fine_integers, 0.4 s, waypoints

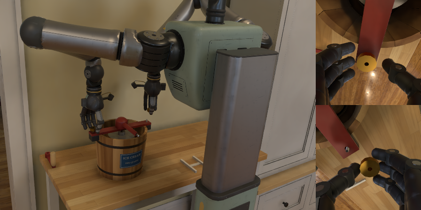R 403 10 262, 13 -5 -99, 90 -42 14, 24, tips 0 -20 145, 23 14 145, 0 22 147, -23 13 145. L 380 300 234, 0 1 -100, -99 -13 0, 40, tips 0 30 145, 23 -28 146, 0 -28 147, -23 -28 147. Base. Camera -790 783 806, 78 -53 -35, -54 -84 6
40339,974,26175,25540,16213,1242,2423,0,-1989,14520,2303,1384,14546,0,2204,14731,-2303,1326,14547,38003,29967,23388,-23571,20667,125,4028,0,2998,14463,2303,-2768,14624,0,-2800,14651,-2303,-2762,14654,0,0,0

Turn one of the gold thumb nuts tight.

38802,2856,26258,21948,20870,1675,901,0,-1435,14315,2303,1485,14546,0,1193,14429,-2303,1426,14547,38001,29981,23381,-23569,20667,123,4077,0,3010,14456,2303,-2708,14624,0,-2877,14628,-2303,-2713,14648,-3,4,2
